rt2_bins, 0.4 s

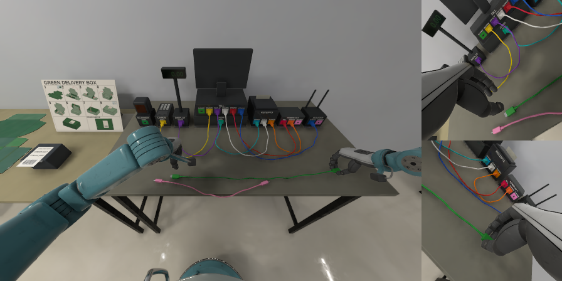R 451 -495 46, 0 -4 -100, 98 17 0, 11, tips 15 34 124, 21 59 125, 4 59 125. L 447 121 105, 0 4 -100, -100 -2 0, 26, tips 16 -26 125, 21 -67 125, 4 -68 125. Base. Head 0 46. Camera 147 0 520, 70 0 -72, 0 -100 0

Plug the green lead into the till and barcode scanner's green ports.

0 135 115 129 127 127 140 255 128 128 128 128 128 128 128 128 128 128 128 124 128 128 128 186 128 128 128 128 128 128 128 128 128 128 128 128 128 128
